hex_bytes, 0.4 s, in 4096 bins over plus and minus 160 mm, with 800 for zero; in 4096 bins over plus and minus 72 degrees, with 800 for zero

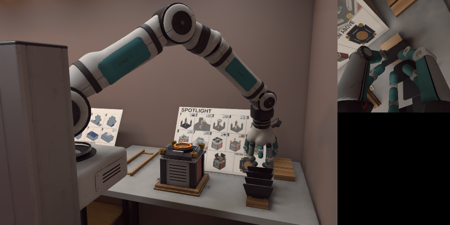R 343 349 949, 11 96 27, -34 29 -89, 37, tips 0 -27 147, 25 -8 146, 16 22 146, -16 21 146, -25 -8 146. Base. Camera 1262, 0 17 99, 100 1 0

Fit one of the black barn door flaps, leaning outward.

7FE7F98D4800800800C42800800800800800800800800800800800800800800800800800800
